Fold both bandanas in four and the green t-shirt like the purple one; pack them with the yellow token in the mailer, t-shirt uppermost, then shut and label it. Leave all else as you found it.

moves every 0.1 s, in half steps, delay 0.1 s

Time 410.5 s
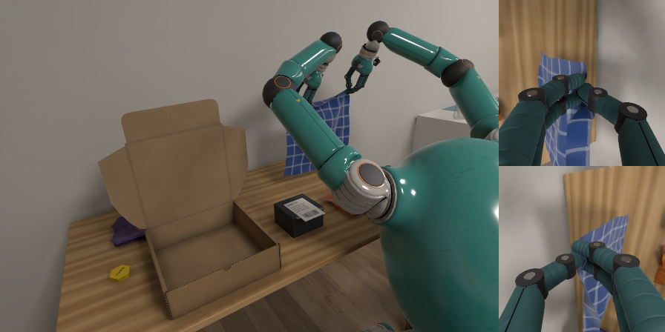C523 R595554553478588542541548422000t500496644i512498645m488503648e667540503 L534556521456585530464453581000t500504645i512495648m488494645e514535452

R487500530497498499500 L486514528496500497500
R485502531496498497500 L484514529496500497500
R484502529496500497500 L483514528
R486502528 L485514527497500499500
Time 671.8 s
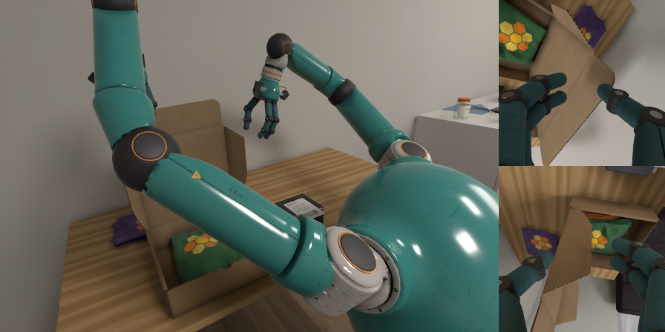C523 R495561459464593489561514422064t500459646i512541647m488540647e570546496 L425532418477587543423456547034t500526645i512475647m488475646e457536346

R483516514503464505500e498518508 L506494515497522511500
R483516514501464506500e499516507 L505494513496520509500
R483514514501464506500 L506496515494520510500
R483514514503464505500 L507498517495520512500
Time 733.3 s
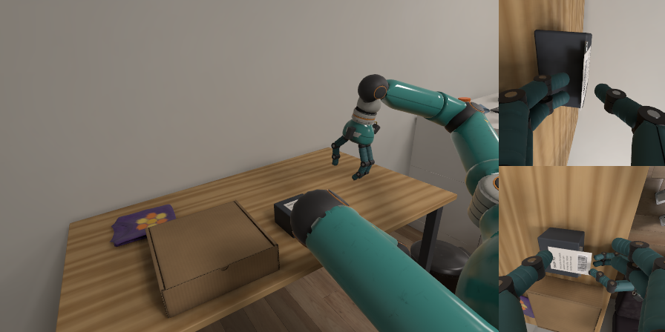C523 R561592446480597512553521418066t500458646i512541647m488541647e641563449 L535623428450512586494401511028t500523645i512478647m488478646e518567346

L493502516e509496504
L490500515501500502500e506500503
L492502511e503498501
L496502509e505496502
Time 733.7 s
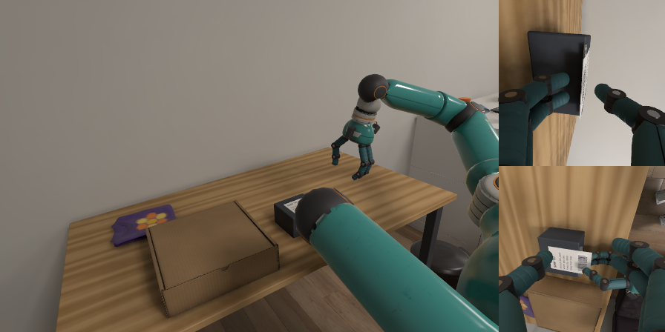C523 R561592446480597512553521418066t500458646i512541647m488541647e641562449 L533623432450511586494401509028t500523645i512478647m488478646e520567347

Le503498501
hold
hold
Lt500496500i500505500m500503500
Lt500495500m500504500
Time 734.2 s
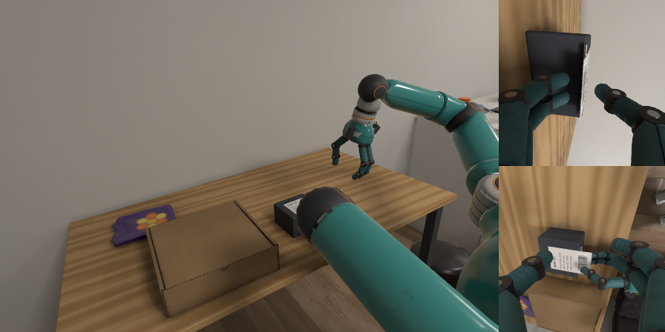C523 R561592446480597512553521418066t500458646i512541647m488541647e641563449 L533623433450511586495401509028t500523645i512478647m488478646e520567347

Lt500495500i500505500m500504500
Lt500495500i500506500m500504500
Lt500495500i500505500m500504500
Lt500495500i500506500m500504500
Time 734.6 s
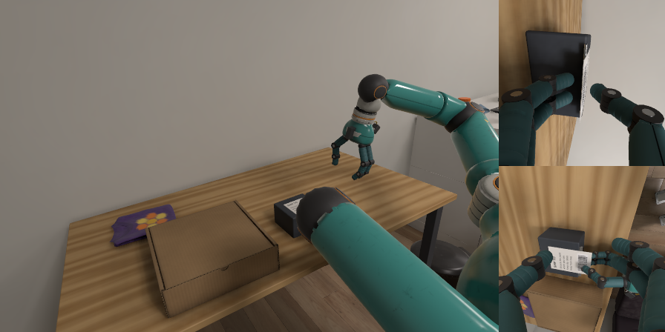C523 R561592446480597512553521418066t500458646i512541647m488541647e641563449 L533623432450511586494401509017t500517645i512484647m488482646e520567347

Lt500495500i500506500m500504500
Lt500495500i500506500m500504500
Lt500495500i500506499m500504500
Lt500495500i500505499m500504500
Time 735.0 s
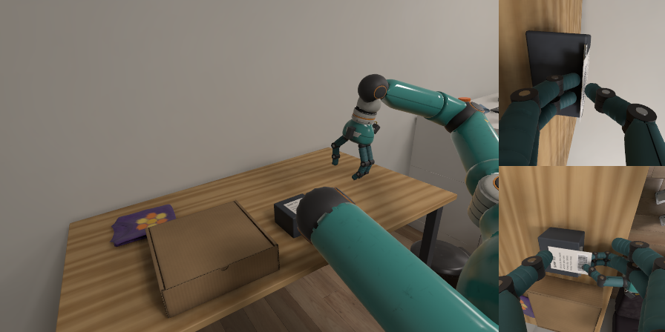C523 R561592446480597512553521418066t500458646i512541647m488541647e641563449 L533623432450511586494401509005t500511645i512491647m488487646e520567347

Lt500499500i500503500m500504500
Lt500501500i500501500m500504500
Lm500504501
Lt500498499m500499500
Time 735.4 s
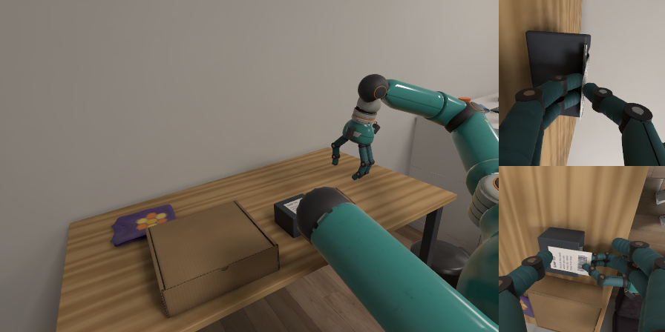C523 R561592446480597512553521418066t500458646i512541647m488541647e641563449 L533623432450511586494401509000t500510646i512494647m488492646e520567347

Lt500492497i500505498m500503498
Lt500487494i500509496m500507496
Lt500485492i500513494m500510495
L500500500t500486493
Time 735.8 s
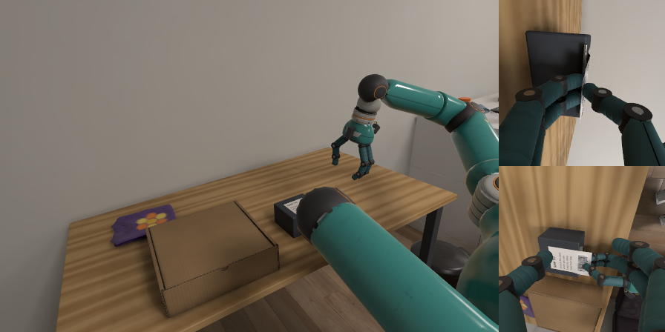C523 R561592446480597512553521418066t500458646i512541647m488541647e641563449 L533623432450511586494401509000t500508645i512494647m488494646e520567347

L500498500499500498500
L500494500496500497500
L500490500494502497500
L498488501491502496500
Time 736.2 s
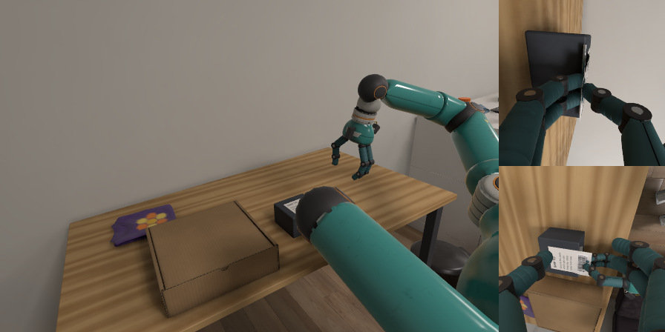C523 R561592446480597512553521418066t500458646i512541647m488541647e641563449 L532623433450512586493401510000t500507645i512495646m488494645e520566347

L498488501491500496500
L498486501491500496500
L498486501490500494500
L498488501490500494500
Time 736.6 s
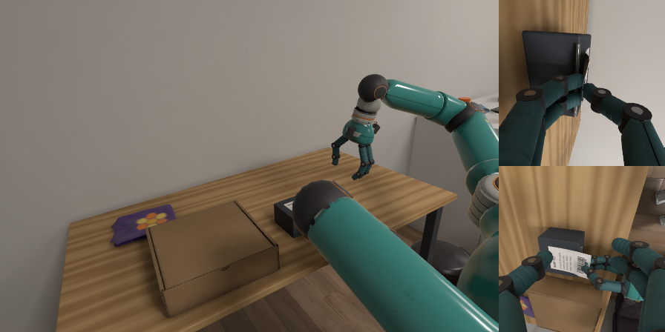C523 R561592446480597512553521418066t500458646i512541647m488541647e641563449 L532621433451519585490402517000t500507645i512495646m488494645e518562345

L498488501490500494500
L499486503490500494500
L499488503490500494500
L498492501493500495500e501482493
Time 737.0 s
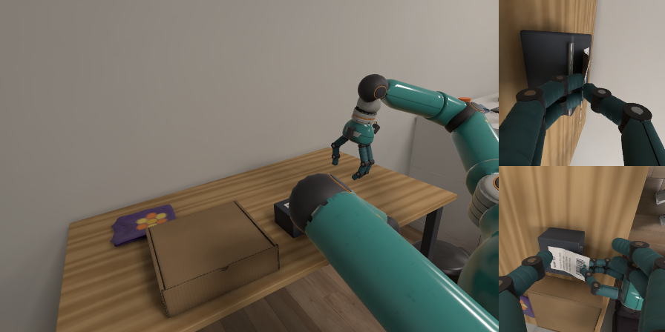C523 R561592447480597512553521418066t500458646i512541647m488541647e641563449 L532618433452528583486404524000t500507645i512495646m488494645e517558343

L500494500496500497500
L500498500497500499500
hold
L500500500
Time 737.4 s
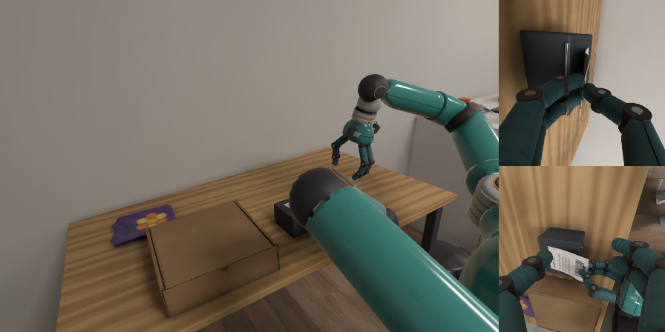C523 R561592446480597512553521418066t500458646i512541647m488541647e641563449 L532617433453532582484405528000t500507645i512495646m488494645e517555342

hold
Lt500489495i500511495m500507497
Lm500506497
Lt500490496i500510496m500506498
L500498500497500499500t500491496i500509496m500505498
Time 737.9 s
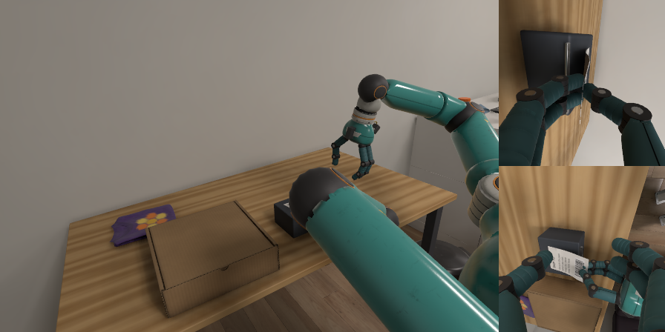C523 R561592446480597512553521418066t500458646i512541647m488541647e641563449 L532617433453532582484405528000t500507645i512495646m488494645e517555342

hold
L499496503497500499500
L499496503496500497500i500508496
L499494503496500497500
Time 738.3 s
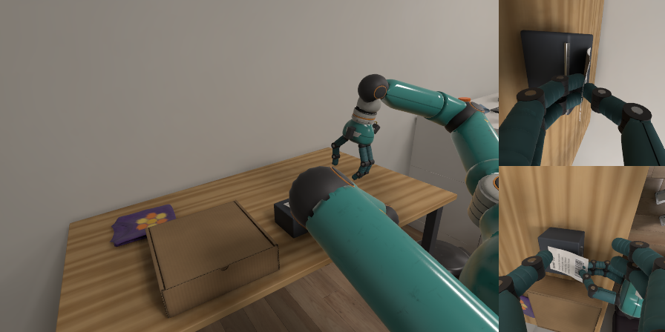C523 R561592446480597512553521418066t500458646i512541647m488541647e641563449 L532616434453534581483406530000t500508645i512496646m488494646e517555341

L498494501496500497500t500492496
L498492501495500496500
L499490503494500497500
L499490503495500498500
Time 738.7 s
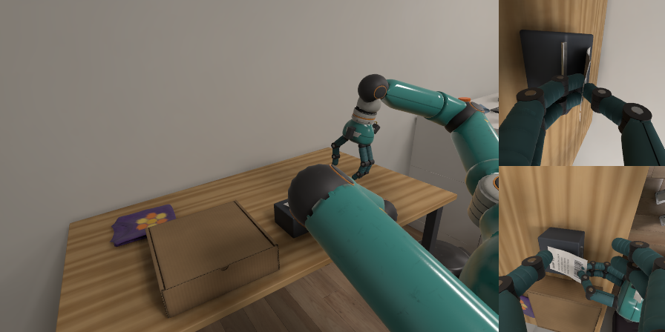C523 R561592446480597512553521418066t500458646i512541647m488541647e641563449 L532615434454538580481407533000t500508645i512496646m488494646e516553340

L499490503495500498500
L499490503495500496500
L499488503495500496500
L499488503495500498500
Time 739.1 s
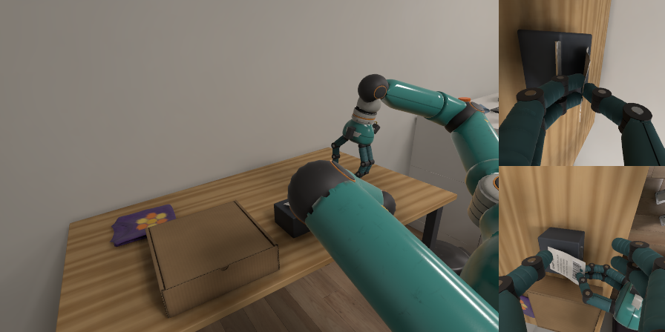C523 R561592446480597512553521418066t500458646i512541647m488541647e641563449 L532613434455542579479409536000t500508645i512496646m488494646e516552339

L498488501495500498500
L497488502496500497500
L497488502496500497500
L499488503
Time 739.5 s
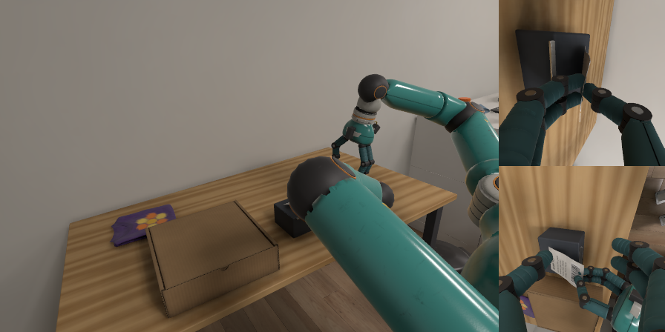C523 R561592446480597512553521418066t500458646i512541647m488541647e641563449 L531611435456545577477411539000t500508645i512496646m488494646e516550338

L499488503497500499500
L499490503496500497500e504488495
L497488502
L497488502497500499500
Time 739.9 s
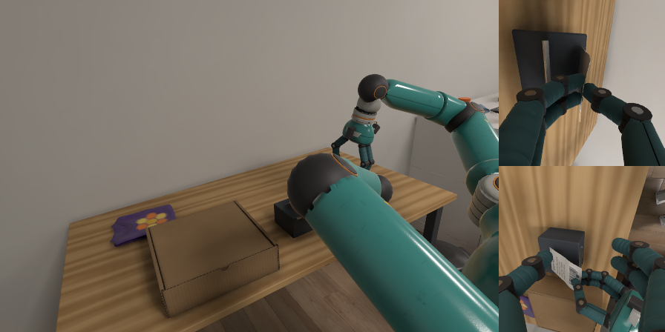C523 R561592446480597512553521418066t500458646i512541647m488541647e641563449 L531608435456548576476412542000t500508645i512496646m488494646e517548337

L498488501497500499500e491502496
L497488499e489506497
L496490500499500498500e488504495
L497490499e488506495
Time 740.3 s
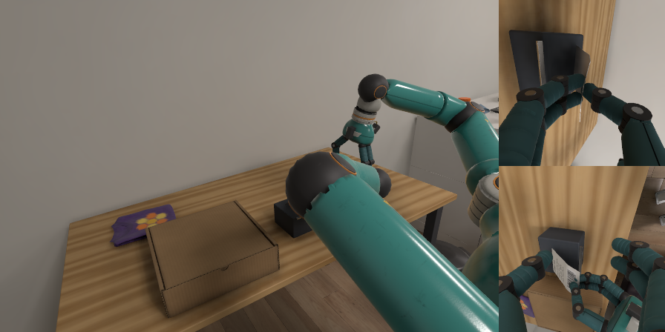C523 R561592446480597512553521418066t500458646i512541647m488541647e641562449 L530606435457549575476413543000t500508645i512496646m488494646e515547336

L497488499500502500500
L497490499
L496488500
L495490498
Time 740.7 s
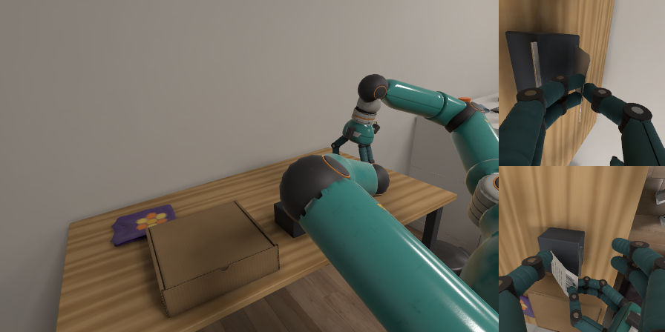C523 R561592446480597512553521418066t500458646i512541647m488541647e641563449 L530603435457550576476413543000t500508645i512496646m488494646e513548335

L495490498
L496490497
L495490498
L495490498500502500500
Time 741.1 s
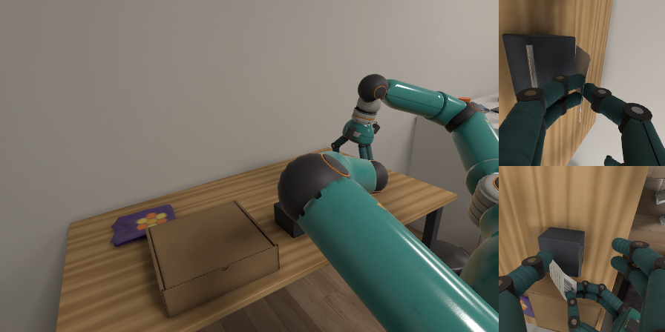C523 R561592446480597512553521418066t500458646i512541647m488541647e641563449 L529601435457550576476413543000t500508645i512496646m488494646e513547334

L495490498
L496492497
L497494499
hold
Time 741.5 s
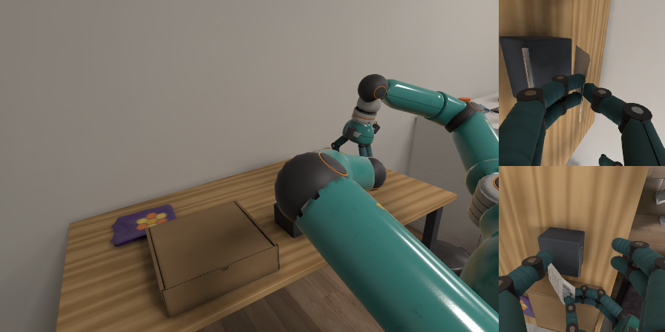C523 R561592446480597512553521418066t500458646i512541647m488541647e641563449 L528599435458550576476413544000t500508645i512496646m488494646e512546333

L499498498
hold
L500500500
hold
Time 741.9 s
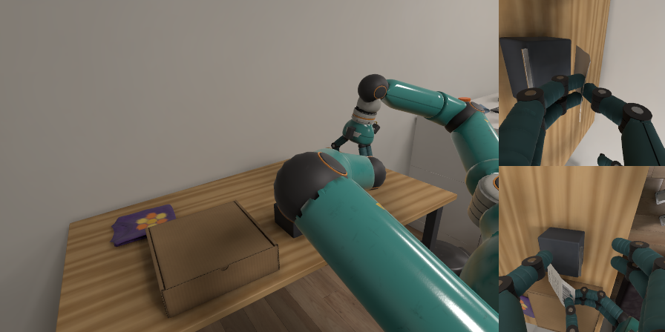C523 R561592446480597512553521418066t500458646i512541647m488541647e641563449 L527599434458550576476413544000t500508645i512496646m488494646e511546332

hold
R498500501
R497500504 L497500499
R495500507501498502500 L495498498
R490498510501496502500 L491496496
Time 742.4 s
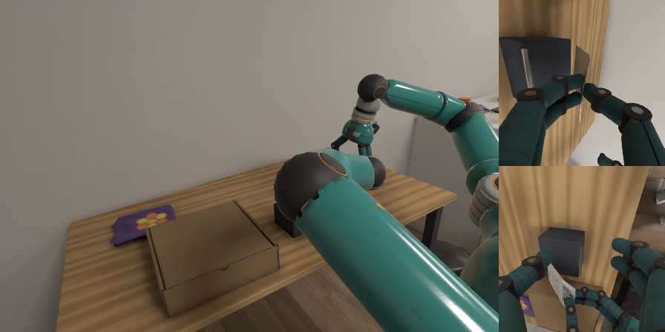C523 R560592447480597512553521418066t500458646i512541647m488541647e641563449 L527599434458550576476413544000t500508645i512496646m488494646e511546332

R485498515502494503500 L488496495
R483498519504492503500 L484496495
R478498522505490504500 L481494495
R471496523506490506500 L479492491
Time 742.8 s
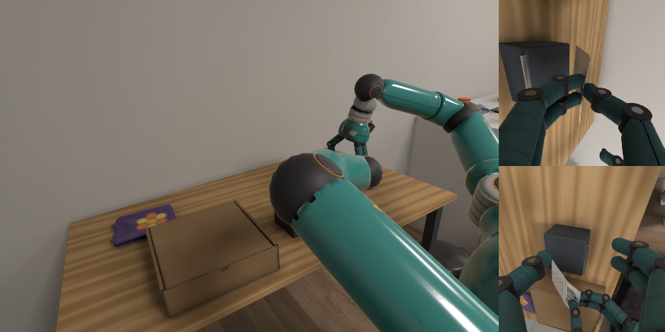C523 R558592450478597512557523421066t500458646i512541647m488541647e640563449 L525598433458550576476413544000t500508645i512496646m488494646e510545331

R466496521506490506500 L474492490500502500500
R463498520506490503500 L472490491e484492479
R458498519506490503500 L469490490e486490478
R453498515509490504500 L468492488
